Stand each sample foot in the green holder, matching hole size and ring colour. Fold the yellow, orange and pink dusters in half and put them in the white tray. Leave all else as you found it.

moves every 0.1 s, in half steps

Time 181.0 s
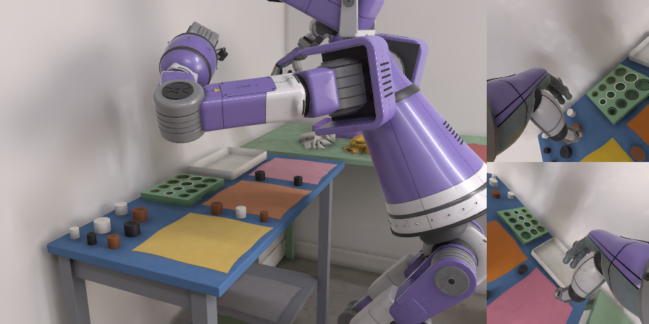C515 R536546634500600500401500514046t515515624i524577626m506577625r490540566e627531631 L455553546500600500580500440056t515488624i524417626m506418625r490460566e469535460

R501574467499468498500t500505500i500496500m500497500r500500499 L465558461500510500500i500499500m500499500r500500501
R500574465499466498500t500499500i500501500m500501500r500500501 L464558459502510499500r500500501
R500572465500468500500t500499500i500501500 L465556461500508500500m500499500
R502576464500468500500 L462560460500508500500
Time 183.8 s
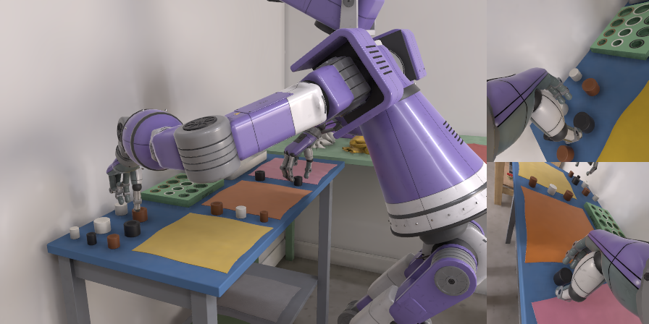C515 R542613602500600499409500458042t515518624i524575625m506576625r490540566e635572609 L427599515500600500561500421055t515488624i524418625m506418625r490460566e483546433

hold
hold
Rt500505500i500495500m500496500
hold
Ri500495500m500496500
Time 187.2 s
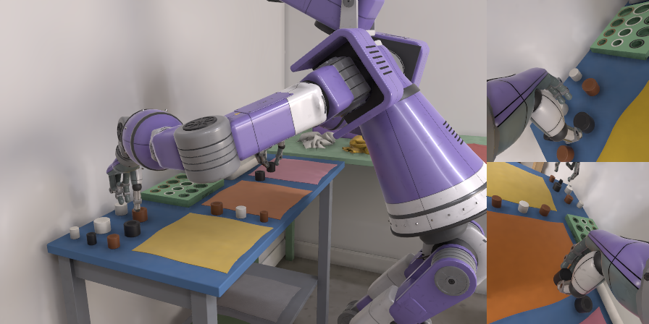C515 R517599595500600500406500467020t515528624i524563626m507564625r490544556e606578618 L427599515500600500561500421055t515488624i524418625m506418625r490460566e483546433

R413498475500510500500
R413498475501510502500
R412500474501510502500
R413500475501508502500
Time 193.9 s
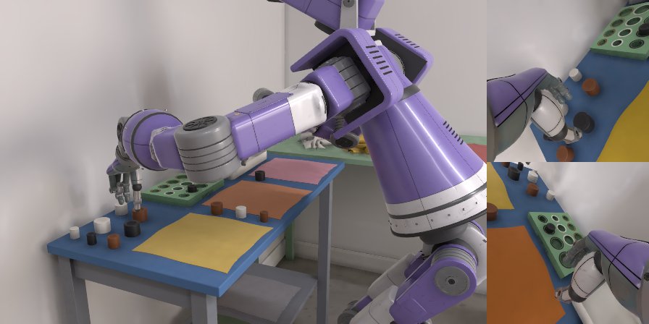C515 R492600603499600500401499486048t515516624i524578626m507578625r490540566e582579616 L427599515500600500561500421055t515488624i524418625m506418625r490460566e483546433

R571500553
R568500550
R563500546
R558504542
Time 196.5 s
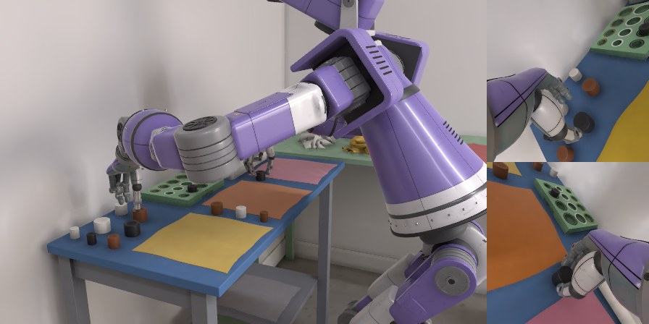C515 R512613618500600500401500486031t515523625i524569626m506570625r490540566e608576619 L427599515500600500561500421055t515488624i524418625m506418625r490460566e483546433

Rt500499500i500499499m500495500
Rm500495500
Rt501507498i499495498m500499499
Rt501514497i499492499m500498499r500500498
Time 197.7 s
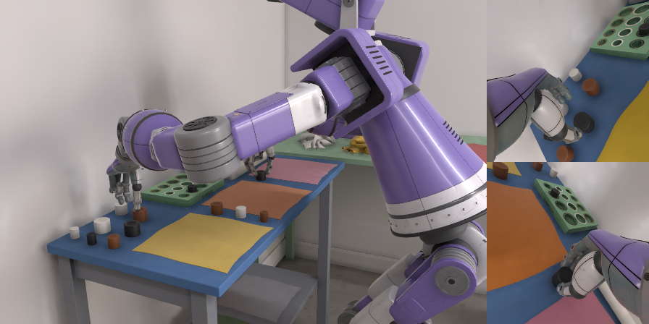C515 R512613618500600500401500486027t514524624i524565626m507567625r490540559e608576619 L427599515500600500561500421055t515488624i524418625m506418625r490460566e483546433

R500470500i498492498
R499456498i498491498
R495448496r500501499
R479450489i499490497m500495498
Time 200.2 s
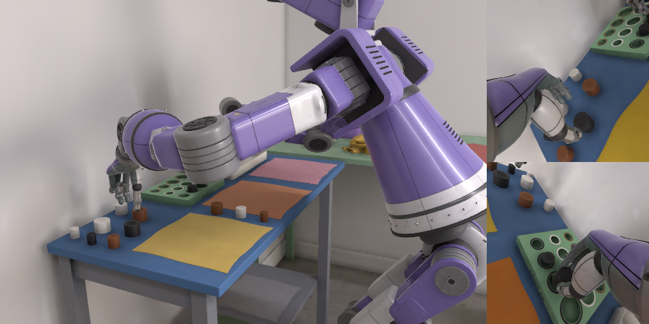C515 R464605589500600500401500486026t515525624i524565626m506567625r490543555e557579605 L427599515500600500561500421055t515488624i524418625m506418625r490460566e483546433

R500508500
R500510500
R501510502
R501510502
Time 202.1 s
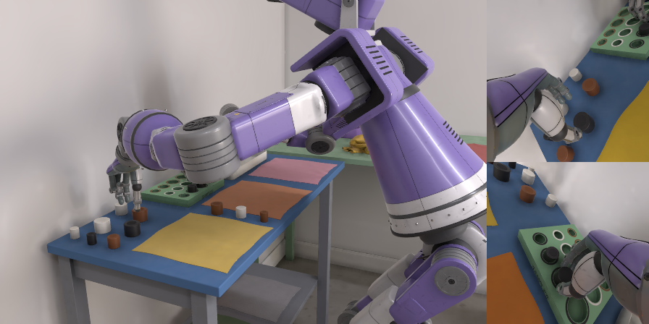C515 R464610589500600500401500486027t515524625i524565626m506567625r490543555e558580604 L427599515500600500561500421055t515488624i524418625m506418625r490460566e483546433

Rt500499500i500501500m500501500
hold
Rt500499500i500502500m500502500
Rt500498500i500502500m500502500
Rt500497500i500503500m500504500
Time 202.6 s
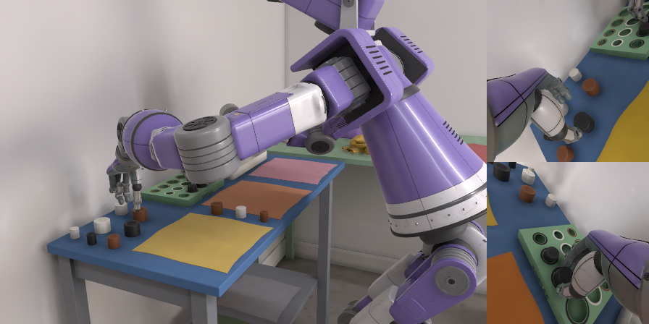C515 R464610589500600500401500486031t514522625i524568626m506569625r490543555e558580604 L427599515500600500561500421055t515488624i524418625m506418625r490460566e483546433

Rt500495500i500507500m500505500r500498504
Rt501497500r500497506
Rt501499500r500498508
Rm500501500
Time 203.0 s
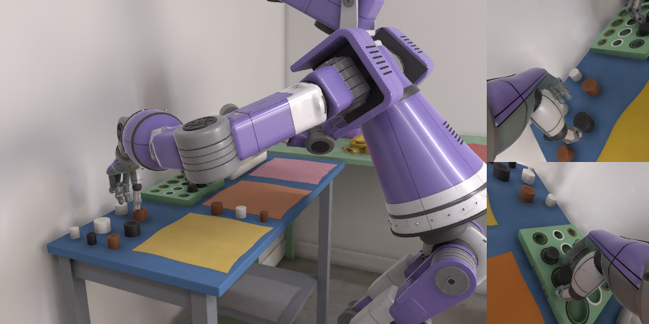C515 R464610589500600500401500486041t515518625i524574626m506574625r490540561e558580604 L427599515500600500561500421055t515488624i524418625m506418625r490460566e483546433

Rr500500504
hold
Rr500500502
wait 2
R500486500m500501500
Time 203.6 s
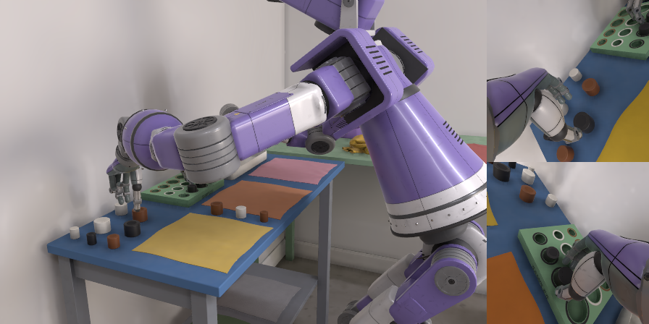C515 R464610589500600500401500486041t515519625i524575626m506574625r490540566e558580604 L427599515500600500561500421055t515488624i524418625m506418625r490460566e483546433

R502470499
R503458493
R508456486
R520466467
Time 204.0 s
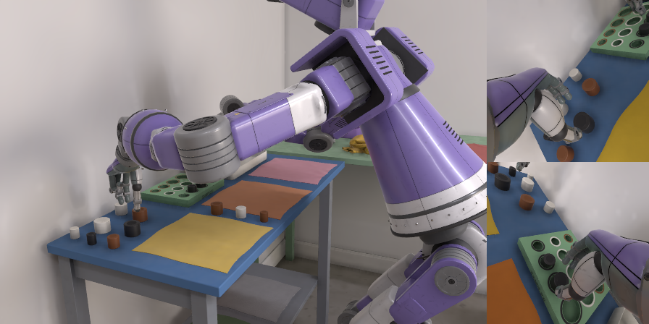C515 R465602587499600500401499486041t515519625i524575626m506575626r490540566e557578605 L427599515500600500561500421055t515488624i524418625m506418625r490460566e483546433

R531484451
R539496437
R542498430
R544500429
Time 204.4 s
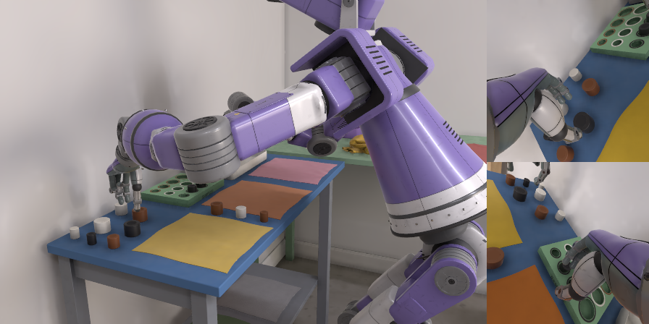C515 R472600575499600500401499486041t515519625i524575626m506575626r490540566e560582603 L427599515500600500561500421055t515488624i524418625m506418625r490460566e483546433

R545500427
R545500427
R545502427
R544502429
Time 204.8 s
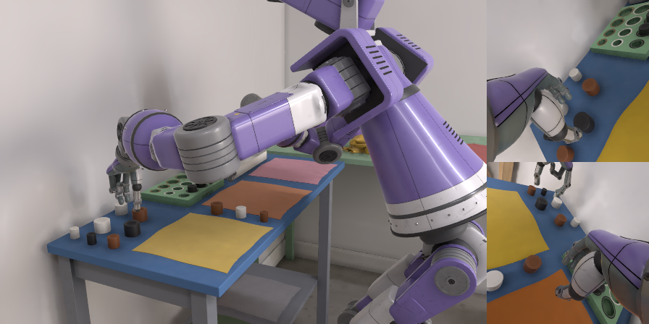C515 R482600559499600500401499486041t515519625i524575626m506575626r490540566e562587598 L427599515500600500561500421055t515488624i524418625m506418625r490460566e483546433

R542500430
R540500434
R537500441e497512476
R534504444499500498500e495504487
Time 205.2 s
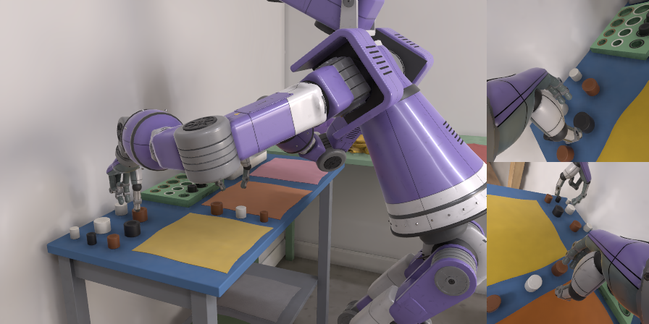C515 R491600545499600500401499486041t515519625i524575626m506575626r490540566e563591592 L427599514500600500561500421055t515488624i524418625m506418625r490460566e483546433

R527508456e493496500
R517518474e501498502
R509526488e512506500
R504520495e511506498
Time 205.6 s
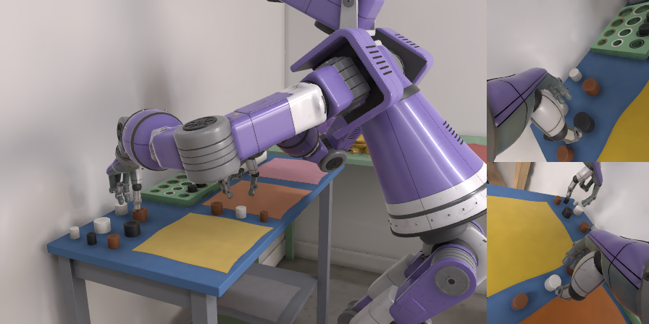C515 R495603539500600500401500486041t515519625i524575626m506575626r490540566e563591592 L427599515500600500561500421055t515488624i524418625m506418625r490460566e483546433

Re503502501
hold
hold
R500516500
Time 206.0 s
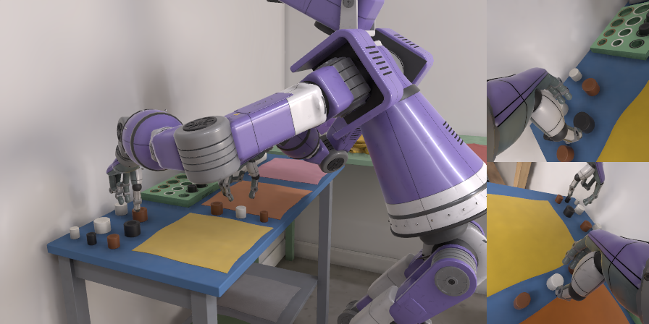C515 R495604538500600500401500486041t515519625i524575626m506575626r490540566e563592592 L427599515500600500561500421055t515488624i524418625m506418625r490460566e483546433

R500534500
R500542500
R500538500
R500522500
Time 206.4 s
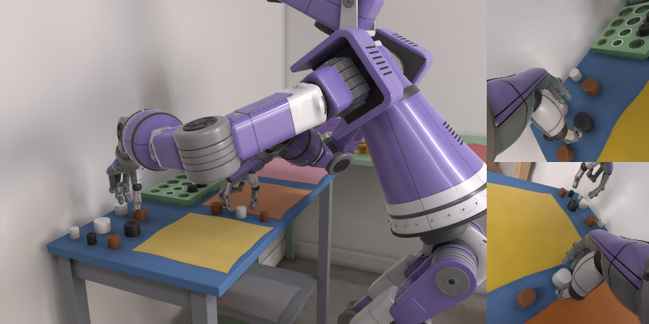C515 R495613538500600500401500486041t515519625i524575626m506575626r490540566e568593592 L427599515500600500561500421055t515488624i524418625m506418625r490460566e483546433

hold
R500500500
hold
Rt500504500i500495500m500497500
Rt500506500i500493500m500495500
Rt500506500i500493500m500495500
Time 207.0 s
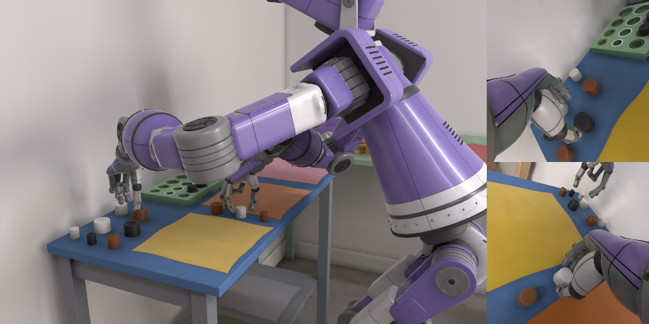C515 R495613538500600500401500486033t515523625i524570626m506572626r490540566e568594592 L427599515500600500561500421055t515488624i524418625m506418625r490460566e483546433

Rt500506500i500492500m500494500
Rt500505500i500492500m500494500
Rt500505500i500492500m500494500
Rt500501500i499497499m500494500
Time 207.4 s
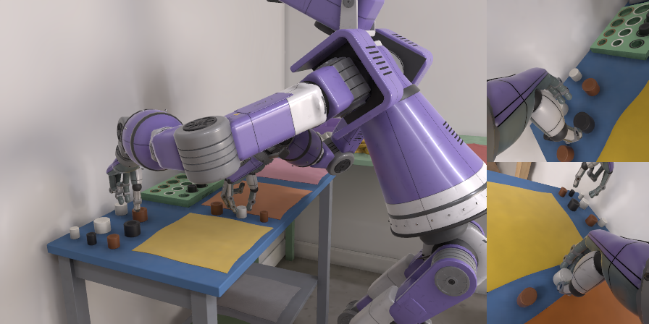C515 R495613538500600500401500486022t515527625i525563627m506565626r490540566e568594592 L427599515500600500561500421055t515488624i524418625m506418625r490460566e483546433

Rm500494500
Rt500506498i499494498m500498499
Rt501513497i499491498m500498498r500500498
Rt501515496m500497498r500500497
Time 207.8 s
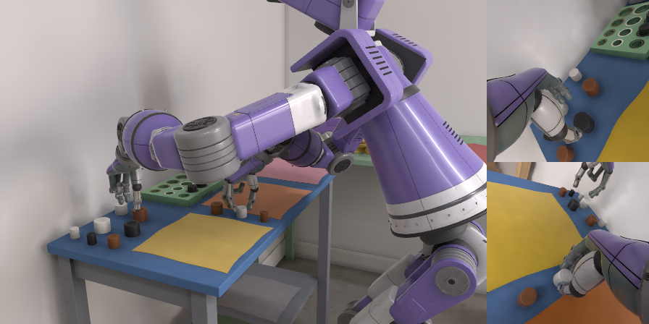C515 R495613538500600500401500486021t515527625i524562626m506564625r490540565e568594592 L427599515500600500561500421055t515488624i524418625m506418625r490460566e483546433

Rm500496498
Rr500500497
Ri498491498r500500497
hold
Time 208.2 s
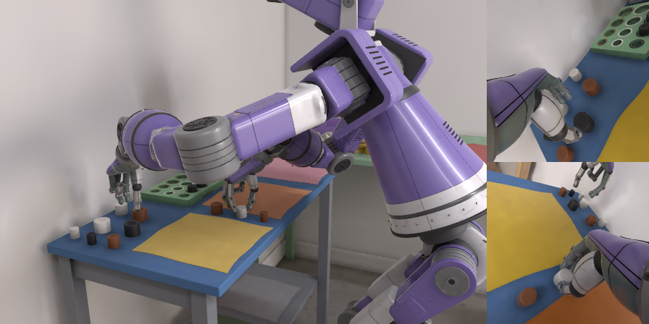C515 R495613538500600500401500486020t515528624i524562627m506564625r490540561e568594592 L427599515500600500561500421055t515488624i524418625m506418625r490460566e483546433

Rr500500497
hold
R500498500
R500486500t502513497m500495498r500501498
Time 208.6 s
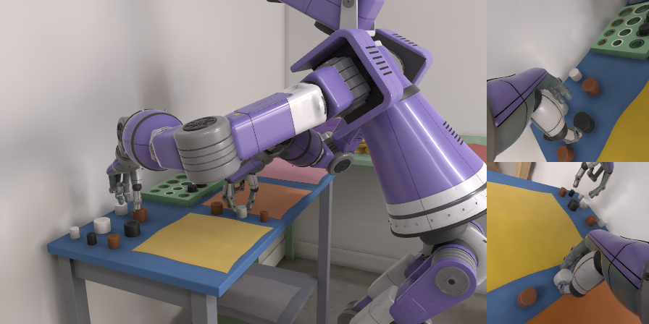C515 R496612538500600500401500486020t514528624i524562627m506564625r490540559e568594592 L427599515500600500561500421055t515488624i524418625m506418625r490460566e483546433

R500470500i499491497r500501498
R498456501
R496448505r500501499
R481450516
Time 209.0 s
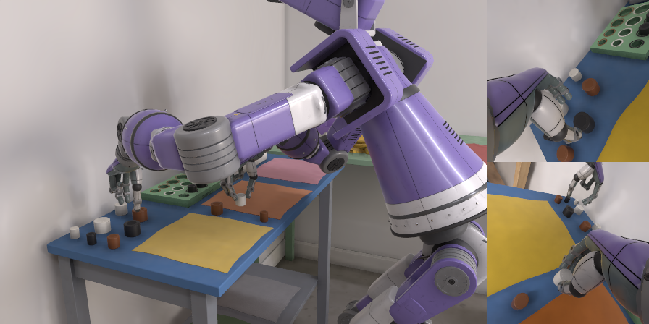C515 R495603539500600500401500486020t514527625i525561626m507564625r490542557e564592592 L427599514500600500561500421055t515488624i524418625m506418625r490460566e483546433

R466460530
R453478542t503514497r500501499
R443490553e480474526
R437498559e483472526
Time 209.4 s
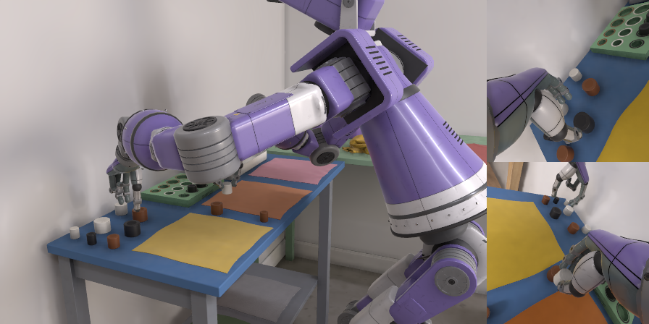C515 R484598549500600500401500486020t515527625i525561626m507564625r490543556e558587595 L427598514500600500561500421055t515488624i524418625m506418625r490460566e483546433

R435500562t503516496i497490497m499494498
R435500562t503517495m499493497
R431500565
R434500561i498489496
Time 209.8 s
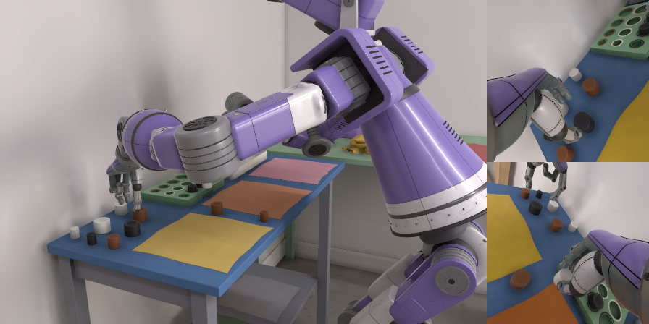C515 R469599562501600500401501486020t516528625i524562627m506563625r490543556e554581599 L427599515500600500561500421055t515488624i524418625m506418625r490460566e483546433

R434500561t502516495
R437500559
R439498558
R443500553
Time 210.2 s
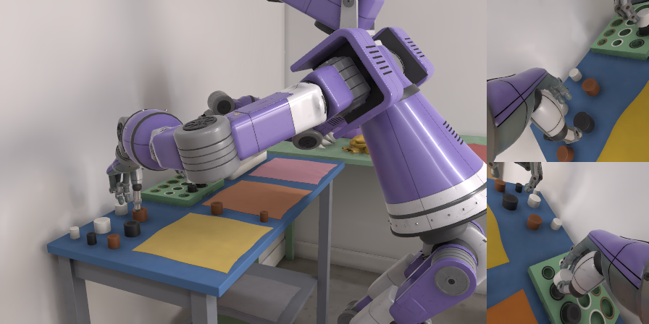C515 R456598575501600499401501486020t516527624i524561626m506563625r490543556e547575600 L427599515500600500561500421055t515488624i524418625m506418625r490460566e483546433

R449502547
R455508541
R464516533
R479526520t501517496m500495498
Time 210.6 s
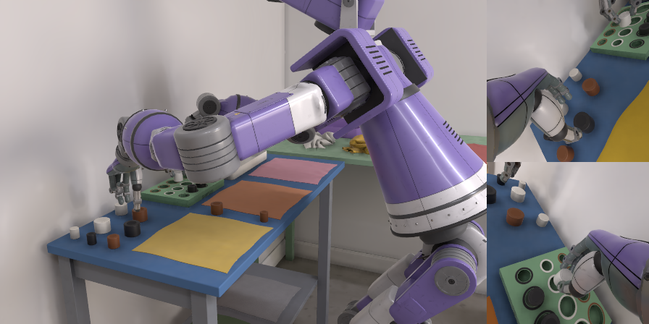C515 R447601583501600500401501486020t515527624i524561626m506563625r490543556e542570599 L427599515500600500561500421055t515488624i524418625m506418625r490460566e483546433

R492530507
R500522500
hold
hold
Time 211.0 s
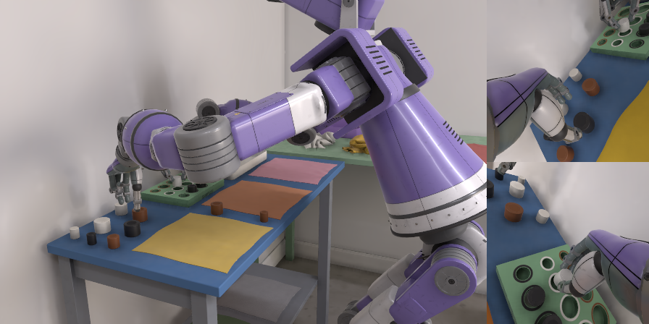C515 R446605583500600500401500486020t515527625i524561626m506563625r490543556e542571598 L427599515500600500561500421055t515488624i524418625m506418625r490460566e483546433

hold
R500504500
R501508502
R500510500
R500510500
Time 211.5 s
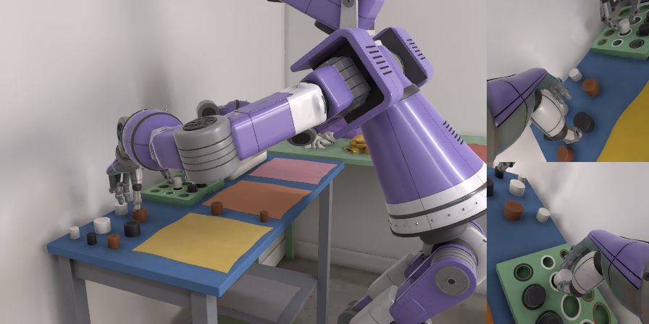C515 R446606583500600500401500486020t514527625i524561626m506563625r490543556e542571598 L427599515500600500561500421055t515488624i524418625m506418625r490460566e483546433

R500510500
R500510500
R500510500
R500510500
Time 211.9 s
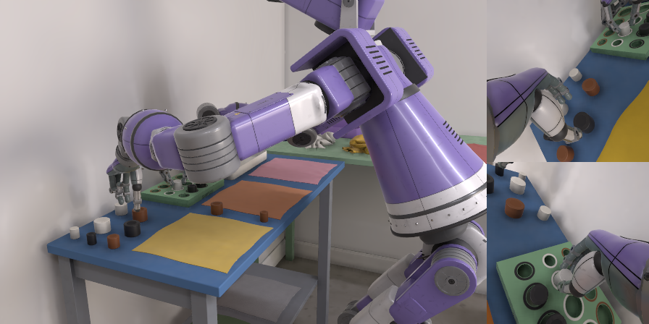C515 R446608583500600500401500486020t514527625i524561626m506563625r490543556e543572597 L427599515500600500561500421055t515488624i524418625m506418625r490460566e483546433

R500510500
R500508500
R500506500
R500506500
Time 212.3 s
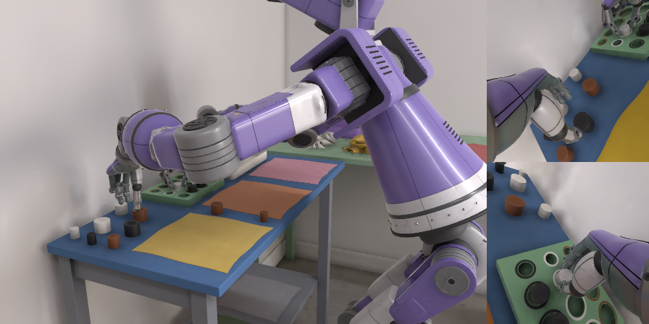C515 R446610583500600500401500486020t514527625i524561626m506563625r490543556e543573597 L427599515500600500561500421055t515488624i524418625m506418625r490460566e483546433

R500506500
R500506500
R500500500
hold
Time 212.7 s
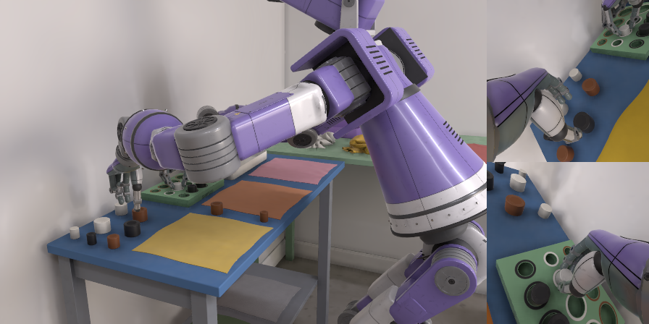C515 R446610583500600500401500486020t514527625i524561626m506563625r490543556e543573597 L427598514500600500561500421055t515488624i524418625m506418625r490460566e483546433

hold
Rt504517495i498490497
hold
hold
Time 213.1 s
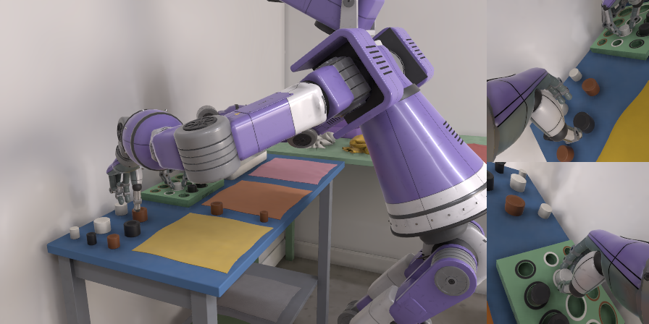C515 R446610583500600500401500486020t515528625i524561626m506563625r490543556e543573597 L427599515500600500561500421055t515488624i524418625m506418625r490460566e483546433

Rt501509498i499495498m500497499
Rt499500500i500499500m500499500
Rt499499500i500501500m500501500
Rt499498500i500501500m500502500
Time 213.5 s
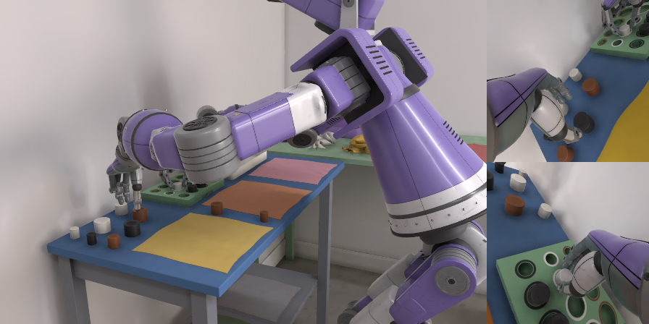C515 R446610583500600500401500486022t515526625i525562626m506564625r490543556e543573597 L427599515500600500561500421055t515488624i524418625m506418625r490460566e483546433

Rt500498500i500502500m500503500
Rt500498500i500503500m500503500
Rt500495500i499509499m500506500r500499504
Rt500497500m500504500r500497506
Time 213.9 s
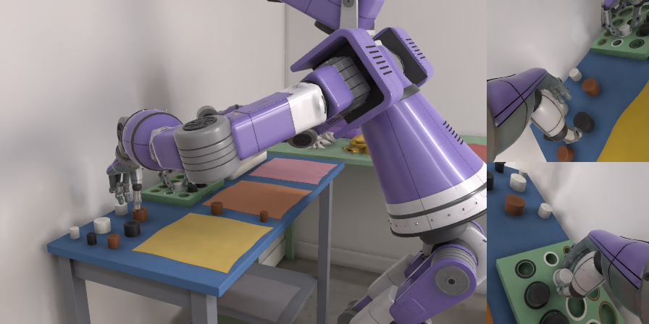C515 R446610583500600500401500486032t514522625i524568626m506569625r490542558e543573597 L427599515500600500561500421055t515488624i524418625m506418625r490460566e483546433

Rt501499499i499505499r500497507
Ri500501500r500499506
Rr500500504
hold
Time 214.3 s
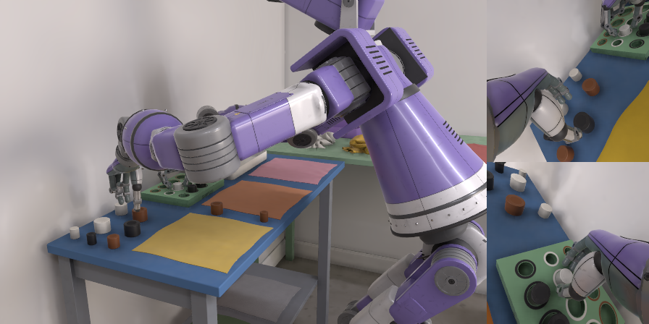C515 R446610583500600500401500486034t515522624i524571625m506570625r490540565e543573597 L427599515500600500561500421055t515488624i524418625m506418625r490460566e483546433

Rr500500501
Rr500500501
Rm500501500
R500492500
R500476500
R503462498
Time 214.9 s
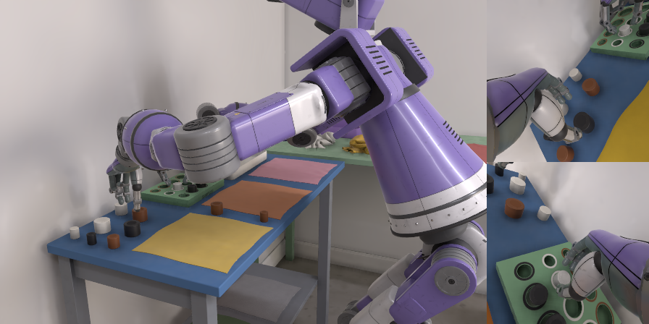C515 R446607583500600500401500486034t515522624i524571625m506571625r490540566e543572597 L427599515500600500561500421055t515488624i524418625m506418625r490460566e483546433

R510454494
R524460481
R539476467
R553492456
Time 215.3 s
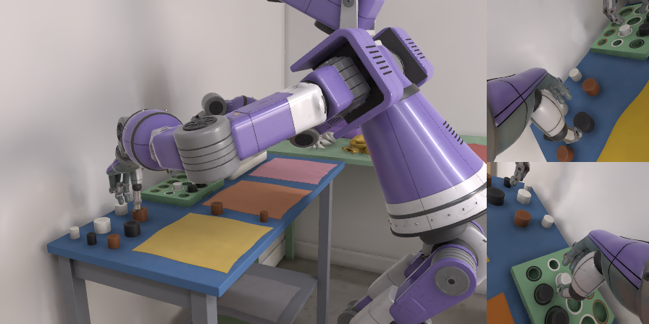C515 R453600578500600500401500486034t515522624i524571625m506571625r490540566e545573599 L427599515500600500561500421055t515488624i524418625m506418625r490460566e483546433

R561498450
R563500446
R568502443
R572502441
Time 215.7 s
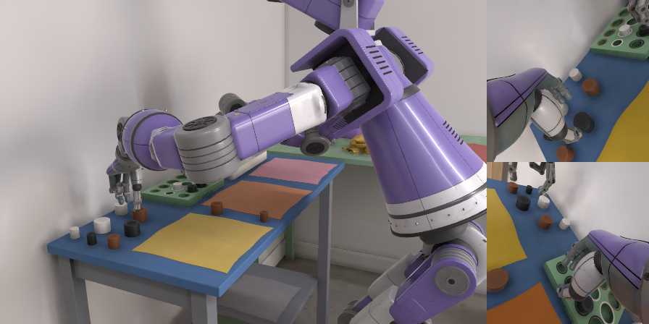C515 R467600567499600500401499487034t515522624i524571625m506571625r490540566e553580599 L427599515500600500561500421055t515488624i524418625m506418625r490460566e483546433

R573500440
R572500438i500501500
R574502437
R574502437e522522487
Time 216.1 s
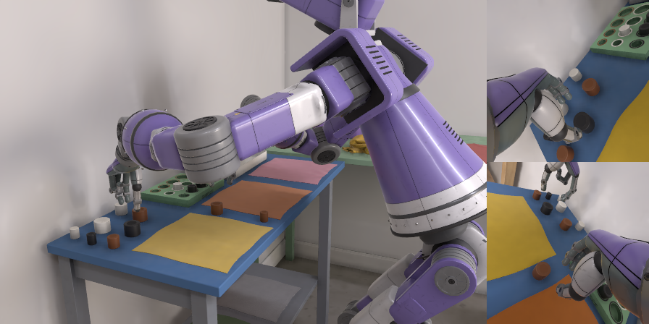C515 R483600553499600500401499487034t515522624i524572625m506571625r490540566e560586597 L427599515500600500561500421055t515488624i524418625m506418625r490460566e483546433

R572500438e520518486
R570500442
R567500444
R561502447
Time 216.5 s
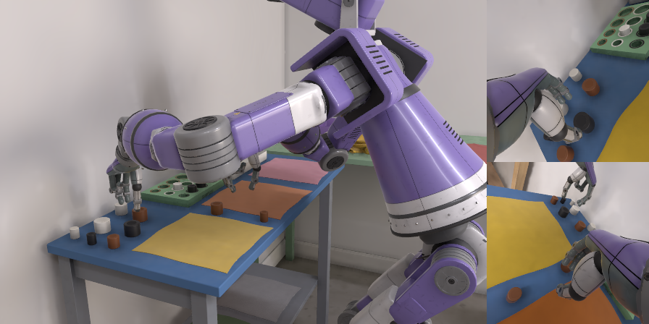C515 R498600541499600500401499486035t515522624i524572625m506571625r490540566e564591593 L427599515500600500561500421055t515488624i524418625m506418625r490460566e483545433

R557500452
R553502456
R545504462
R534514470
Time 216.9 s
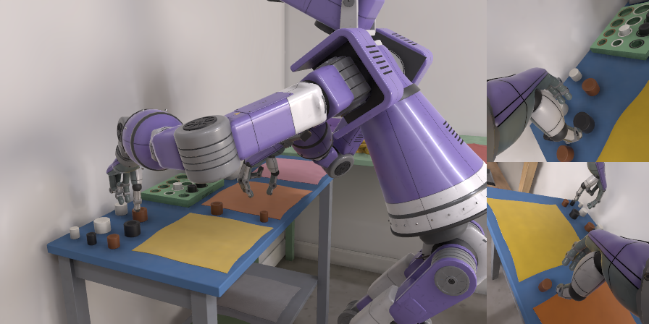C515 R509600532500600500401499486035t515522624i524572625m506571625r490540566e567595588 L427599515500600500561500421055t515488624i524418625m506418625r490460566e483546433

R521526480
R509526492502500499500
hold
hold
